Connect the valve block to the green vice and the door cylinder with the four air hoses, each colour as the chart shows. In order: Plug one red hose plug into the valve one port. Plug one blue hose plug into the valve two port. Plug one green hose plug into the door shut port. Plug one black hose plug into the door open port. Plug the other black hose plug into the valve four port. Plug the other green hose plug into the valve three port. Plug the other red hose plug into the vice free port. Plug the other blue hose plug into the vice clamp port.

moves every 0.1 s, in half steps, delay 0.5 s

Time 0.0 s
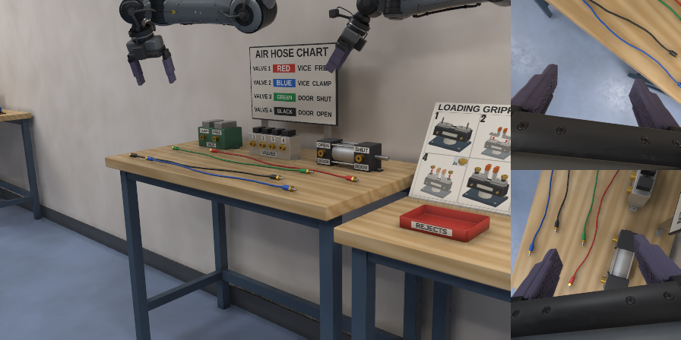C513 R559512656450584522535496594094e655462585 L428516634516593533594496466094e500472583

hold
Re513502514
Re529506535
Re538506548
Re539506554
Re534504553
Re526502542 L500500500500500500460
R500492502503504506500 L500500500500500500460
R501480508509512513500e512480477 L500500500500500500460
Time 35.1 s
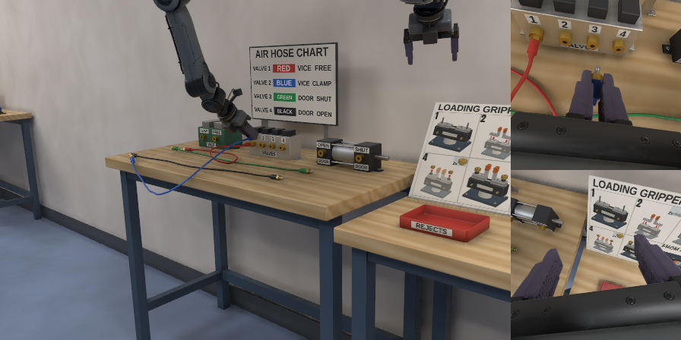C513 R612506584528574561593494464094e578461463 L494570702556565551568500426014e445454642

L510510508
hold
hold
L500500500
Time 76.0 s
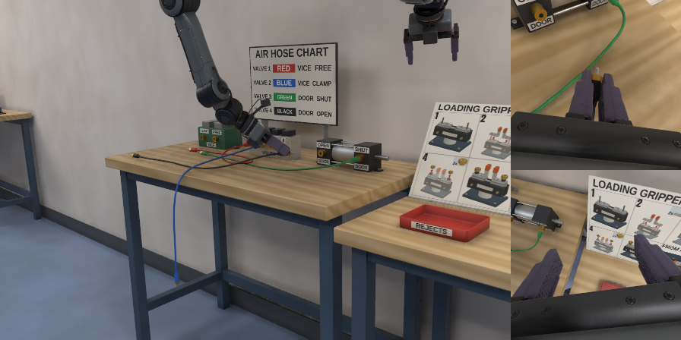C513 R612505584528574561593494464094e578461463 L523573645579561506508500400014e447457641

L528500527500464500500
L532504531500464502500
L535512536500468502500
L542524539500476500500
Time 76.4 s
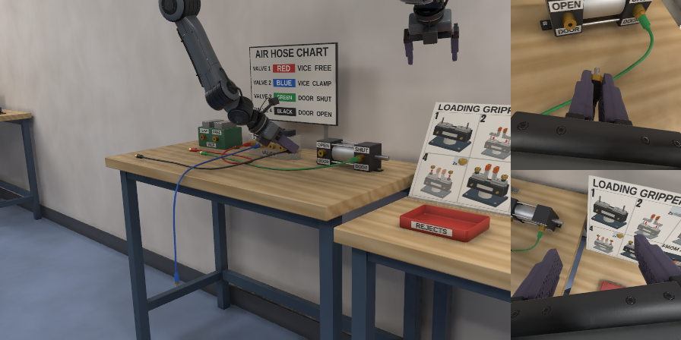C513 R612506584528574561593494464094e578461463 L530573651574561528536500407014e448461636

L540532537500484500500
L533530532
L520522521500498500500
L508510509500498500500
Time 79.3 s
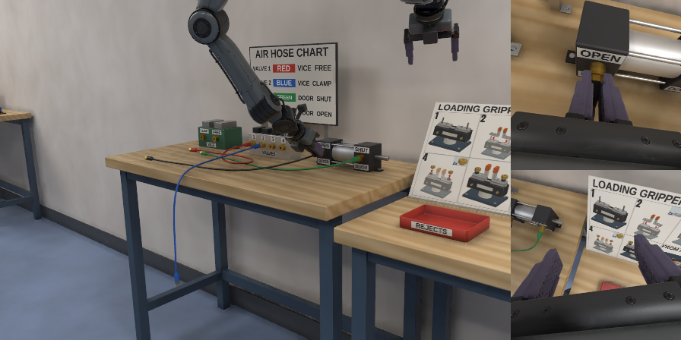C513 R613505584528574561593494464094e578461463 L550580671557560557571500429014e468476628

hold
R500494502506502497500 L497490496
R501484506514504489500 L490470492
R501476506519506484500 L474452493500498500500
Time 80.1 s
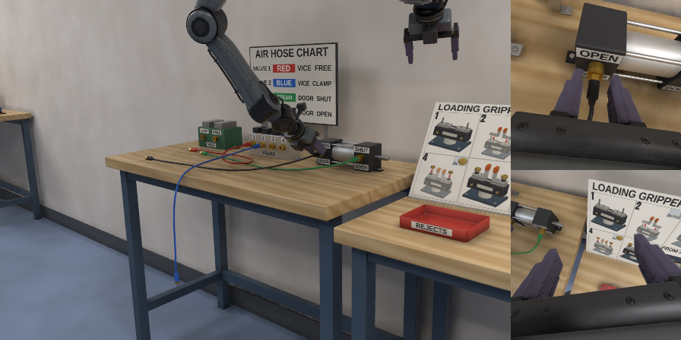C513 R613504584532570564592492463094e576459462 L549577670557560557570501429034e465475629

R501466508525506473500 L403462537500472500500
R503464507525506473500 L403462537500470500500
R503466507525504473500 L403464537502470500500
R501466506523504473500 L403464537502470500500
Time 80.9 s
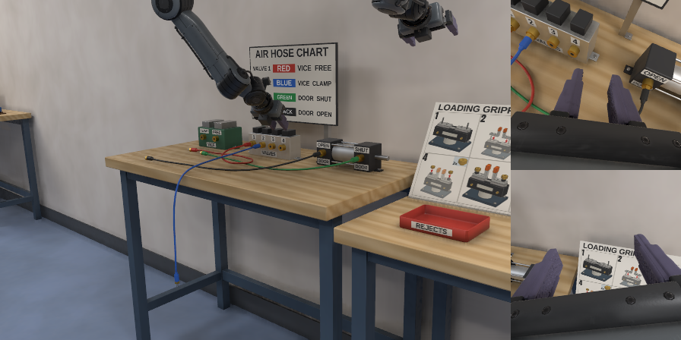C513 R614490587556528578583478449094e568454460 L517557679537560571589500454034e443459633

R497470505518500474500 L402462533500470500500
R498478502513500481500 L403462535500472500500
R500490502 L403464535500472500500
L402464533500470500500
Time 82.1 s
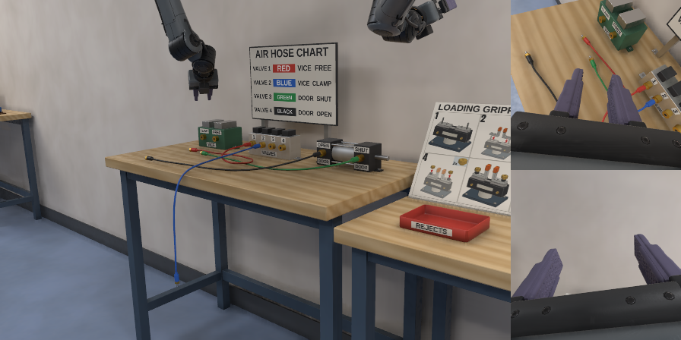C513 R614476589560483578570464438094e570458463 L448531703482560578597500522034e428417649

L404462528500470500500
L417468524498474500500
L436478518498480500500
L461486509498488500500
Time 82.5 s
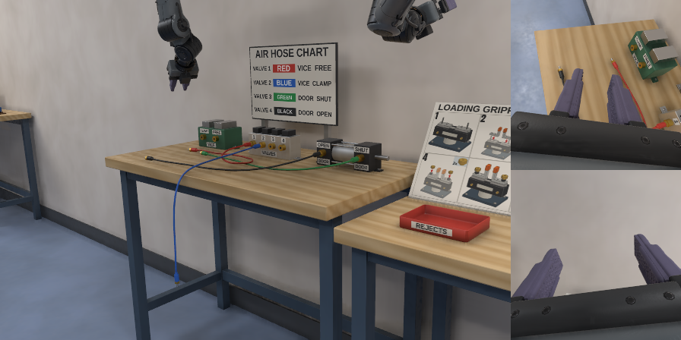C513 R614476589560483578570464438094e570458463 L429524708468560573592500540034e432405655

L484496501498494500500
hold
hold
hold
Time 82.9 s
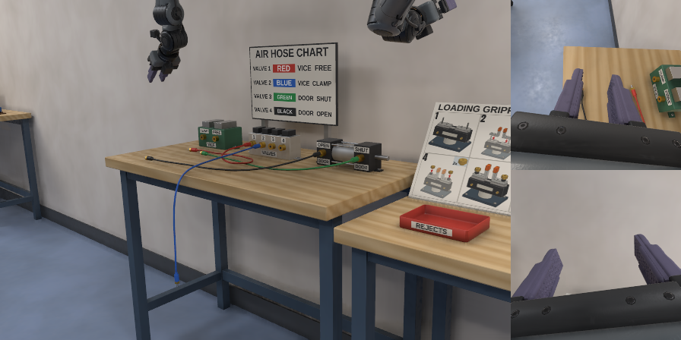C513 R614476589560483578570464438094e570458463 L409516715454560566582500558034e436395659

hold
hold
L502500500
hold
hold
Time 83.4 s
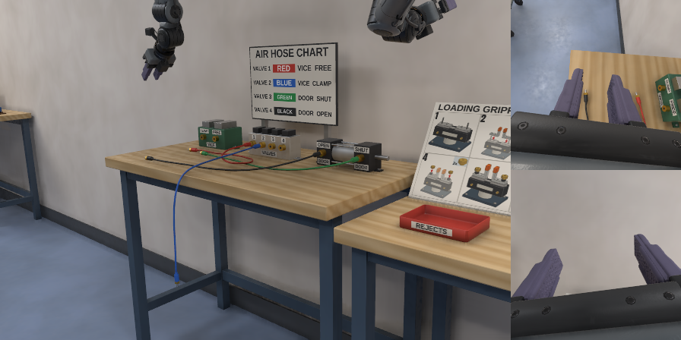C513 R614476589560483578570464438094e570458463 L406515715451560563579500561034e436394659

L500500500
hold
L500502500
R500504500e508506499 L500506500
R500514500e508516499 L500514500e497514496
R500524500e502524500 L500522500e498524498
R500532498e500532498 L500530498e500532500
R500538500e500538500 L500538500e500540500
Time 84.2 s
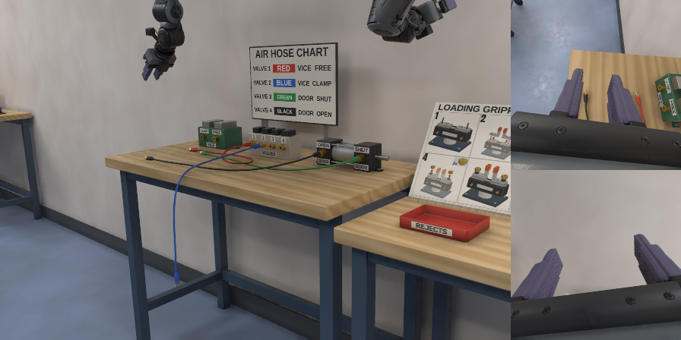C513 R614476589560483578570464438094e570458463 L406515715451560563579500561034e436394659

R500546500e498542502 L500548500e498548498
R500550500e498542502 L500552500e495552497
R500544500e500542500 L500546500e498546498
R500542500e500542500 L500540502e500542500
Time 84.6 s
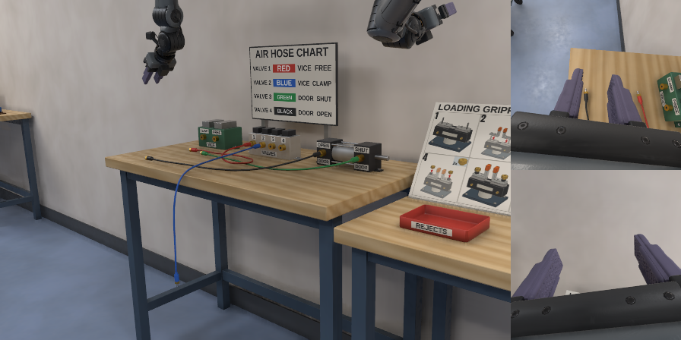C513 R614480589560483578570464438094e571461463 L406519715451560563579500561034e436397659

R500542500e500542500 L500540500e500540500
R500540500e500542500 L500540500e500542500
R500540500e500540500 L500540500e500542500
R500540500e500540500 L500538500e500540502
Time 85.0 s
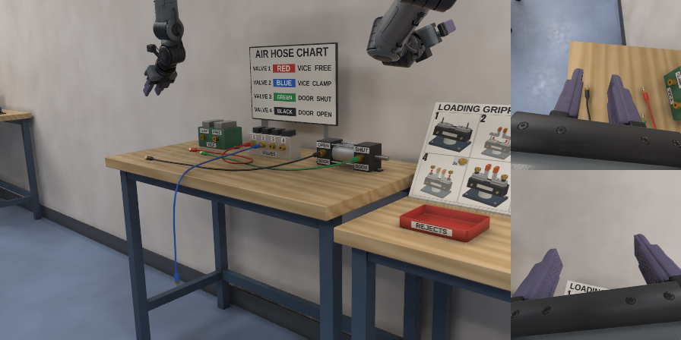C513 R614492589560483578570464438094e570473464 L406531715451560563579500561034e435410658

R500540500e500540500 L500540500e500540502
R500538500e500540500 L500540500e500540502
R500540500e500540500 L500540500e500542500
R500540500e500540500 L500538500e500540500
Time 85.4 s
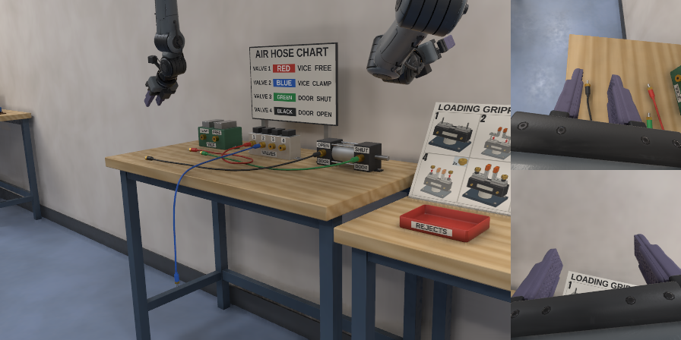C513 R614501589560483578570464438094e570482464 L406540715451560563579500561034e435419658

R500540500e500540500 L500540500e500540500
R500540500e500540500 L500540500e500542500
R500540500e500540500 L500540500e500542500
R500540500e500540500 L500540500e500540500
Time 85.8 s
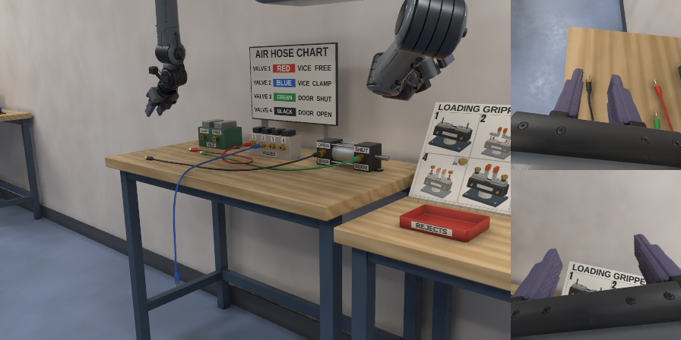C513 R614509589560483578570464438094e570489464 L406548715451560563579500561034e435426658

R500538500e500540500 L500538500e500538502
R500538500e500540500 L500538500e500540502
R500540500e500540500 L500540500e500542500
R500540500e500540500 L500540500e500542500
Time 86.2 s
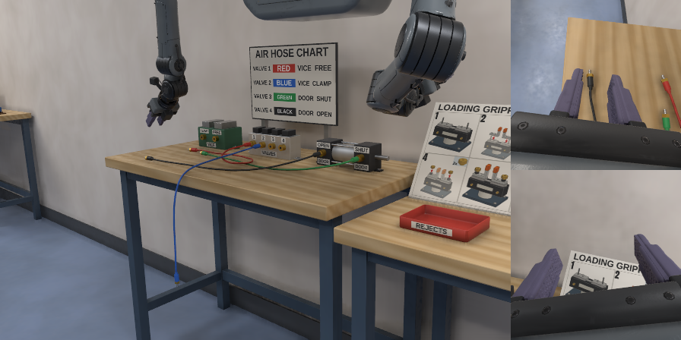C513 R614518589560483578570464438094e570498464 L406557715451560563579500561034e435435658

R500540500e500540500 L500540500e500542500
R500538500e500540500 L500538500e502538502
R500530500e502538498 L500530500e505530503
R500520500e501528496 L500520500e505520503
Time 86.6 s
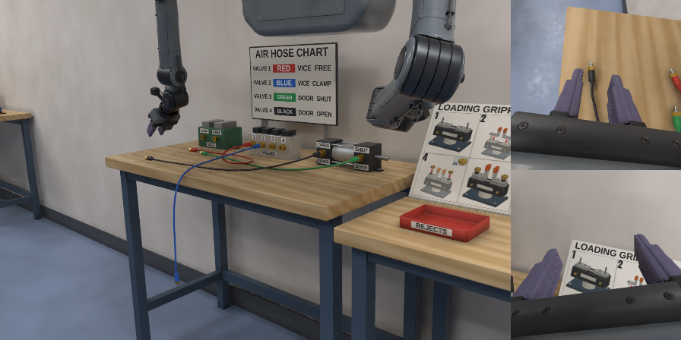C513 R614527589560483578570464438094e570507464 L406566715451560563579500561034e435443658

R500510500e500514498 L500510500
hold
hold
L490510512
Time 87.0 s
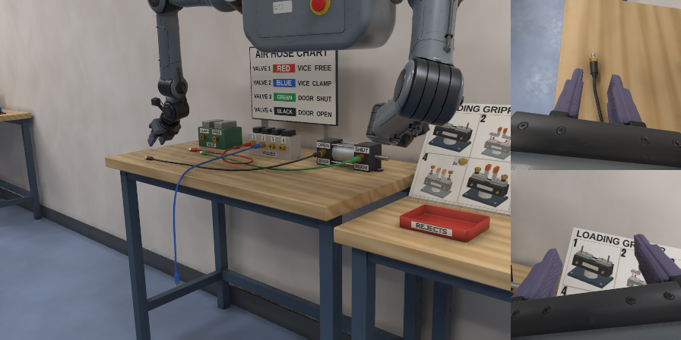C513 R614536589560483578570464438094e570516464 L406574715451560563579500561034e435452659

L479518526
L469526539
L462532548
L467536543
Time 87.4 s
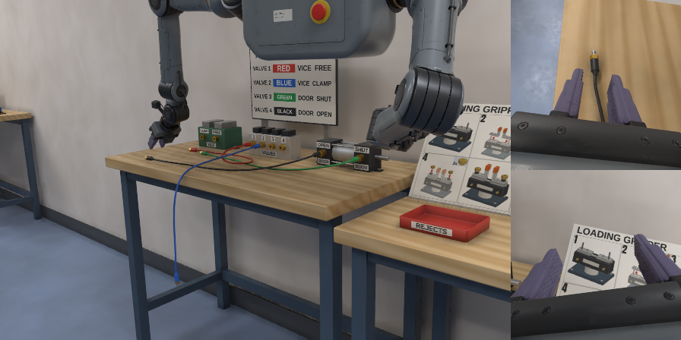C513 R614538589560483578570464438094e571520463 L406576715451560563579500561034e436455659

L477538531
L487534517
L495526507
L498514500
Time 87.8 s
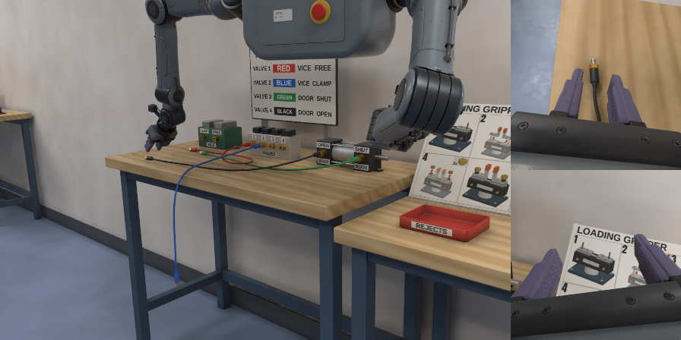C513 R614538589560483578570464438094e571520463 L401581722451560563579500561034e434461657

L500504500
hold
hold
hold
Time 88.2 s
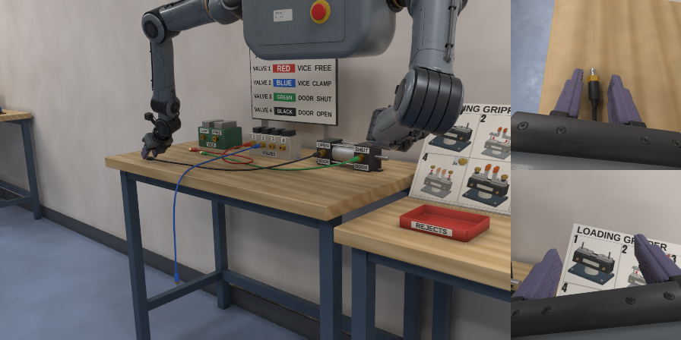C513 R614538589560483578570464438094e571520463 L396588728451560563579500561034e431473653

hold
L500500500500500500466
hold
hold
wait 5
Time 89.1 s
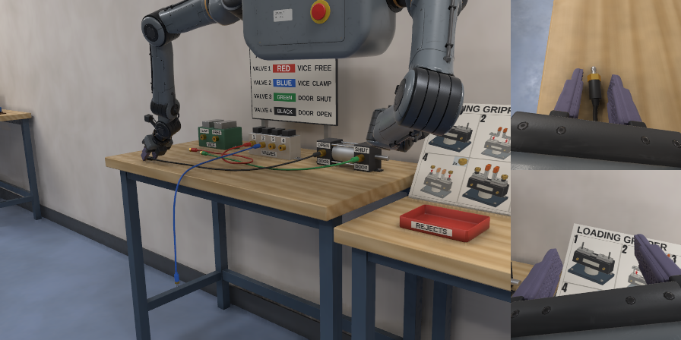C513 R614538589560483578570464438094e571520463 L396589728451560563579500561034e431476652

L501488496
L504468489
L513450481500504500500
L529440472500508500500
L551446468500516500500
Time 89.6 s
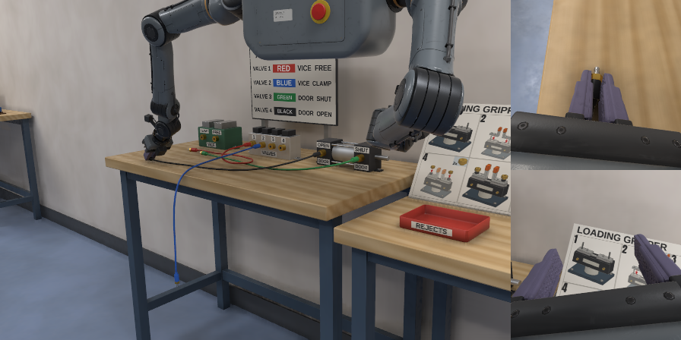C513 R614538589560483578570464438094e571520463 L396589728451560563579500561014e431476652

L574466470500526500500
L586484471500534500500
L592494472500536500500
L595498474500536500500
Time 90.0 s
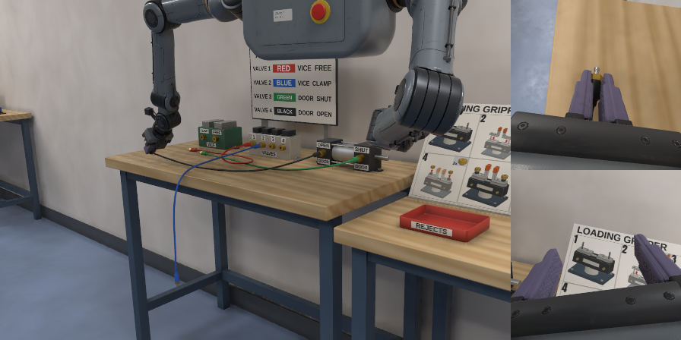C513 R614538589560483578570464438094e571520463 L398581725453560564581500559014e432466656

L593496476500538500500
L595498476500538498500
L595498476502538498500
L595498474502538500500
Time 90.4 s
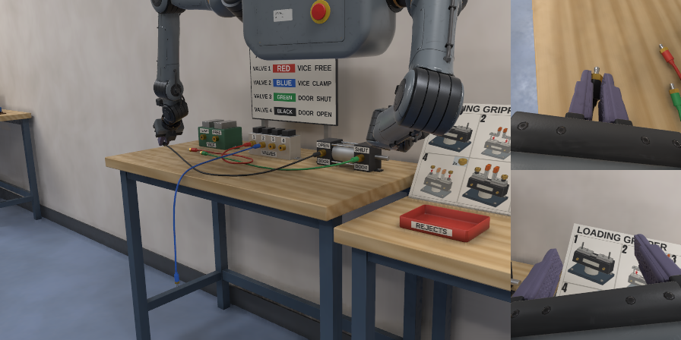C513 R614538589560483578570464438094e571520463 L415574718467560572591500541014e437453660

L597498473500538500500
L597498473500536500500
L594496472500536498500
L594496470500538498500
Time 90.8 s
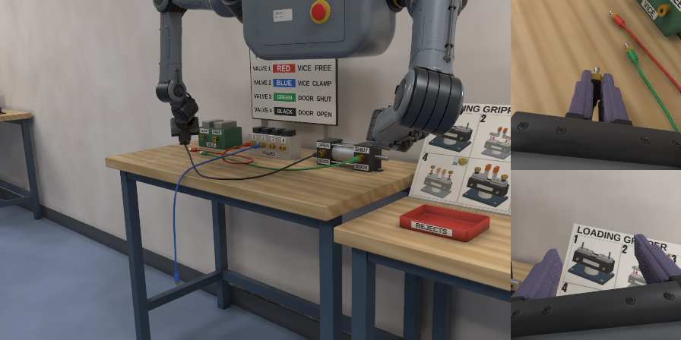C513 R614538589560483578570464438094e571520463 L436573712488561578599500515014e439453661

L594496472500538500500
L594496472500536500500
L592498470500536498500
L592498470500536498500e503510504
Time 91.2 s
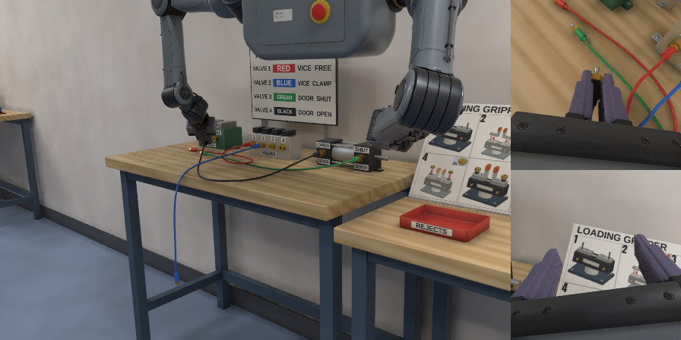C513 R614538589560483578570464438094e571520463 L457573706510561579599501487014e437456661

L592496468500536500500e503504504
L591502475498534500500
L589510485498530498500
L579520497500524498500
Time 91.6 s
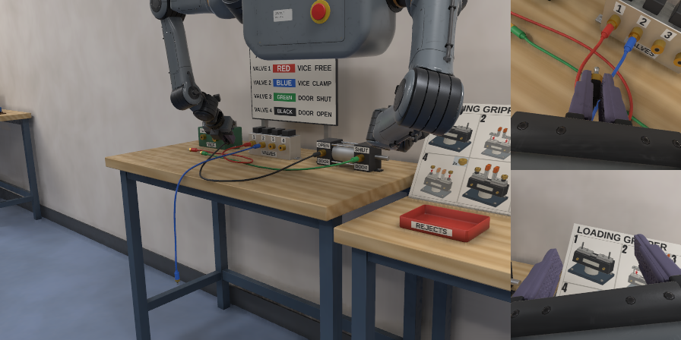C513 R614538589560483578570464438094e571520463 L478572700531561573592501460014e436458660

L565528512500516500500
L549532521498508500500
L535530524498504500500
L522522518
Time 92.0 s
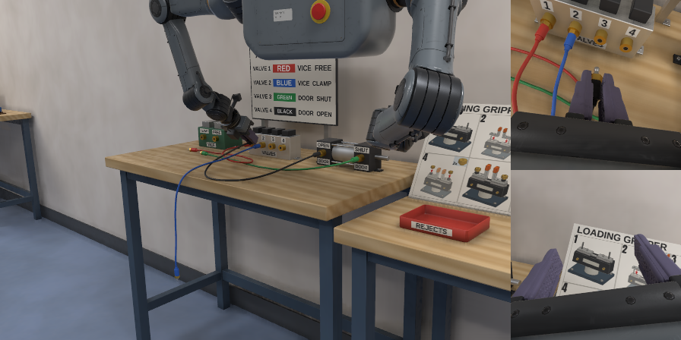C513 R614538589560483578570464438094e571520463 L499572694550561562578500437014e436460660

hold
hold
hold
hold
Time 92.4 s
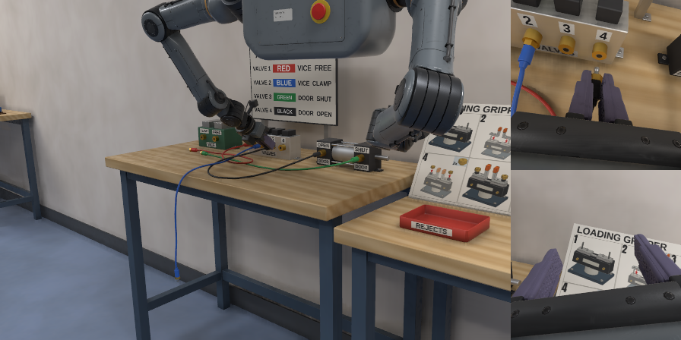C513 R614538589560483578570464438094e570520463 L512578697556561556571500429014e431472653

hold
hold
L498500500
hold
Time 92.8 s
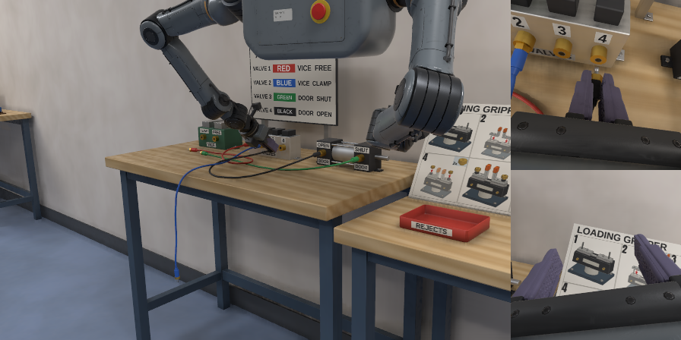C513 R614538589560483578570464438094e571520463 L514580699556561556570500429014e430477651

hold
hold
hold
hold
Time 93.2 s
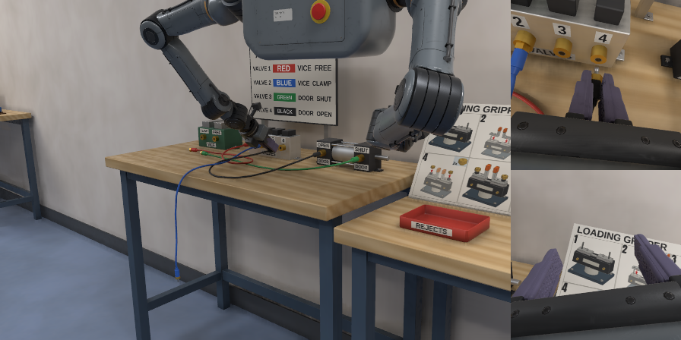C513 R614538589560483578570464438094e571520463 L514580698556561556570500429014e430477651

hold
hold
hold
L507496507502500500500
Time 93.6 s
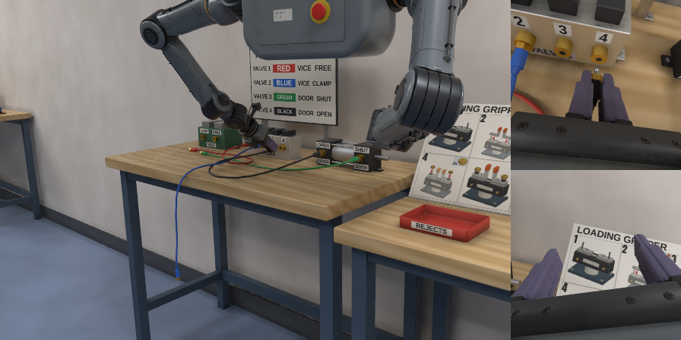C513 R614538589560483578570464438094e571520463 L514580698556561556570500429014e430477651

L515494513504500497500
L517494515
L517496515
L520494521
L526490528
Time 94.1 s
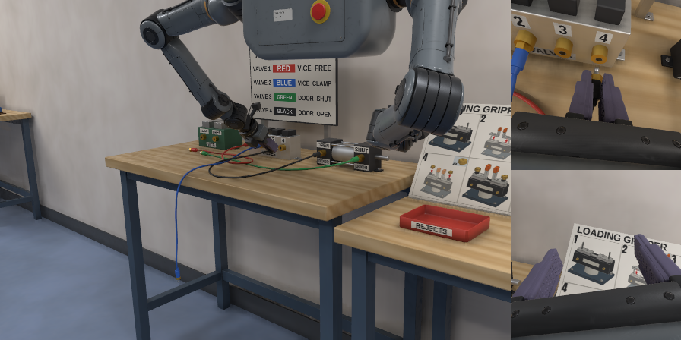C513 R614538589560483578570464438094e571520463 L514580699556561556570500429014e430477651

L531488533
L531486537
L519490523
L508492511
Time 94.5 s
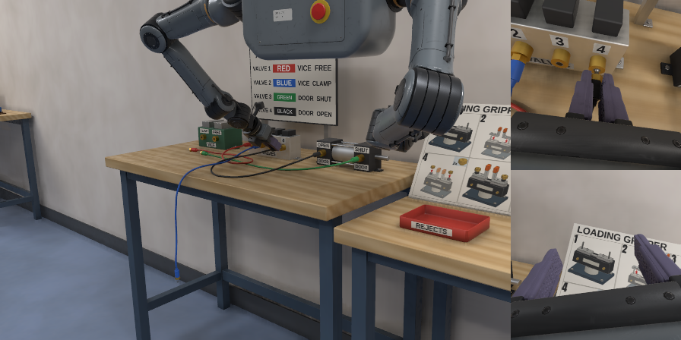C513 R614538589560483578570464438094e571520463 L517580701557560556570500429014e430480650

L500494502
L497498496
L497498496
hold
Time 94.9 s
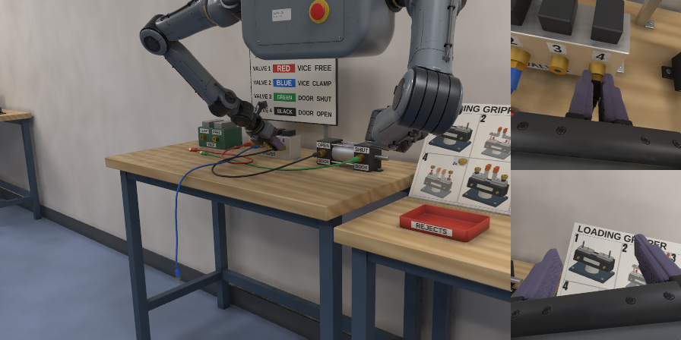C513 R613538588560483578570464438094e571520463 L518580703555563555570500429014e430481650

hold
L497498496500500500520
hold
hold
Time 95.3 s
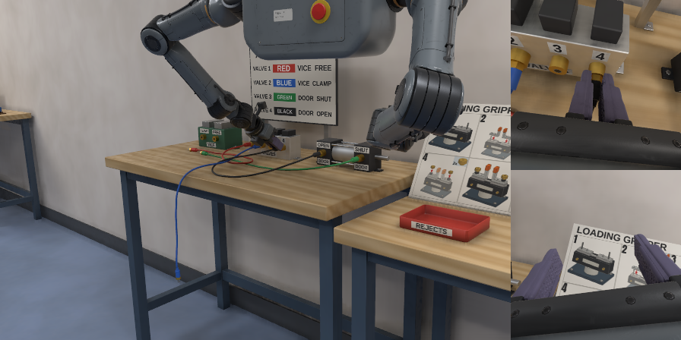C513 R614538589560483578570464438094e571520463 L518580703557560557570500429014e430482650

hold
hold
hold
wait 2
L495490497
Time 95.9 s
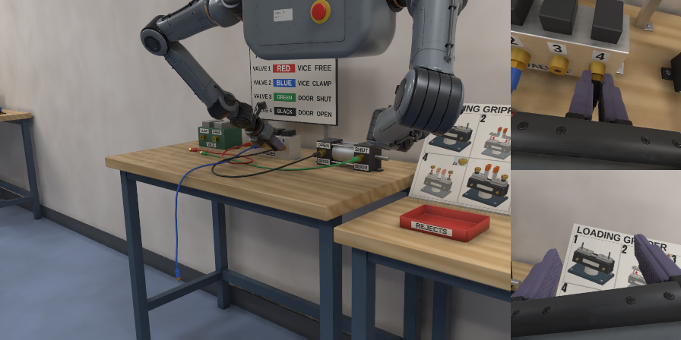C513 R614538589560483578570464438094e571520463 L518580703557560557571500429018e430482649

L490470492
L478454492500494500500
L461448499500484500500
L451458509502474498500
L447478520502468498500
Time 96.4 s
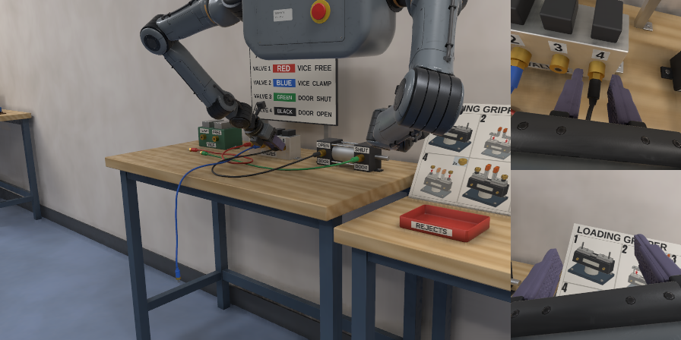C513 R614538589560483578570464438094e571520463 L518579702557560557571500429034e430480650

L444492527502466500500
L445496531502464500500
L444498529502464500500
L444500527504464499500
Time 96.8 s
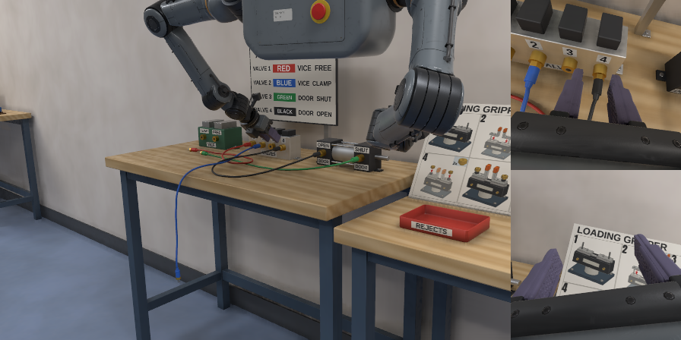C513 R614538589560483578570464438094e571520463 L513571701553560560574500433034e433466657

L442502527504464499500
L442504525502464500500
L442504527502464500500
L444508527502464500500
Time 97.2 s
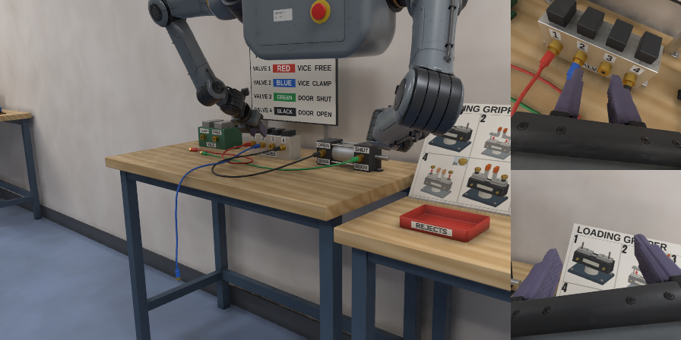C513 R614538589560483578570464438094e571520463 L501567707537559572589500454034e435461659

L444510525502464502500
L443512523500466502500
L443514523500466500500
L444516525502464500500
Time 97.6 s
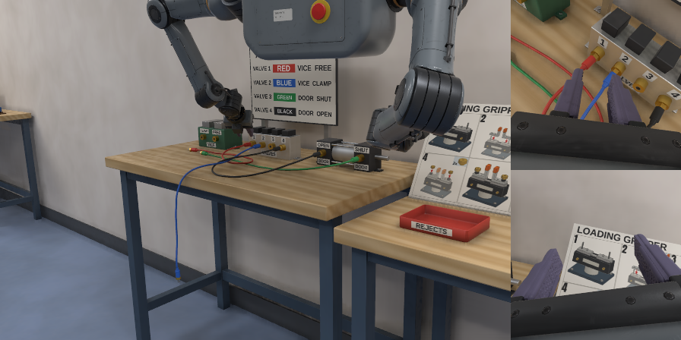C513 R614538589560483578570464438094e571520463 L488568713516557581598500480034e434463658

L443518523502464502500
L443518521502464502500
L449516520502468500500
L458512516500474500500
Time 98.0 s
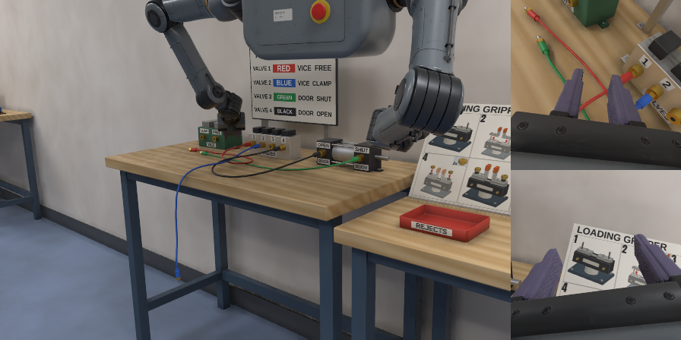C513 R614538589560483578570464438094e571520463 L473570719491556582599500511034e433466657

L471508508498482500500
L489504504500492500500
L498502500
hold
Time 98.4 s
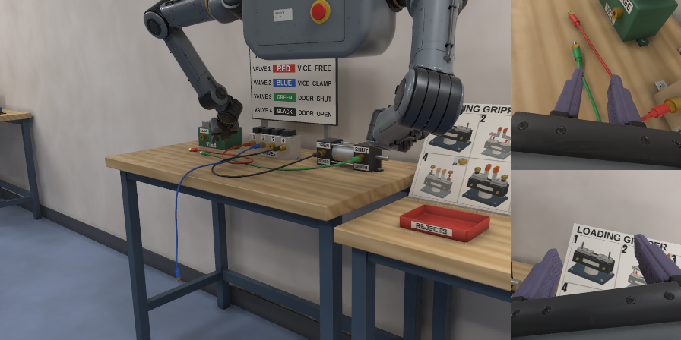C513 R614538589560483578570464438094e571520463 L462574724471554579594500534034e432471655

hold
L493508518
L482516536
L473524552
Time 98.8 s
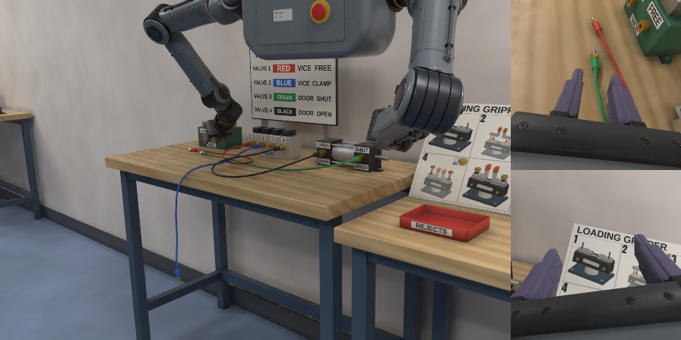C513 R614538589560483578570464438094e571520463 L455576726461554574588499547034e432474654

L469530561
L472536554
L478536543500500500500
L486532525
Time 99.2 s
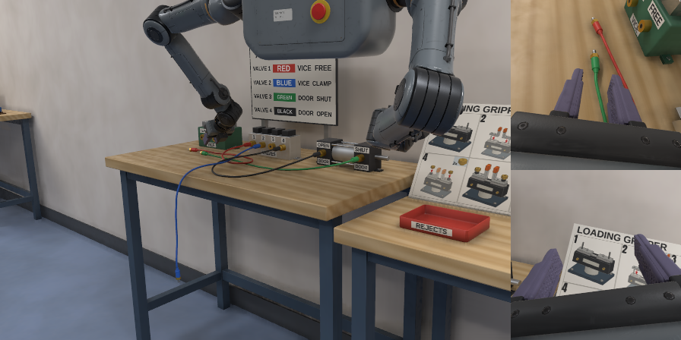C513 R614538589560483578570464438094e571520463 L455577728460554574588500547034e432475654

L496526511
L499516504
hold
hold
